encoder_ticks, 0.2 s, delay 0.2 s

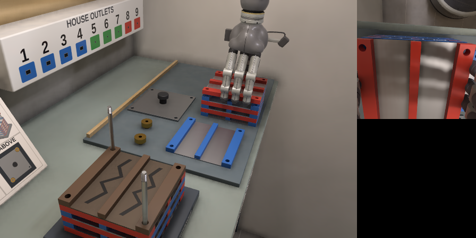R joints 59 44 45 94 -52 68 -125, 577 -256 97, -1 3 -100, -24 97 3, 152, tips 0 -95 174, 30 84 178, 0 84 178, -30 84 178. Torso joints 764. Base. Camera 270 530 462, 47 -72 -51, -82 -57 4
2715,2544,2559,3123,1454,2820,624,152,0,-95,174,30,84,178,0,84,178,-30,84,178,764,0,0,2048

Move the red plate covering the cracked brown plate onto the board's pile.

2713,2548,2554,3129,1452,2804,636,152,0,-98,173,30,86,178,0,86,178,-30,86,178,764,0,0,2048
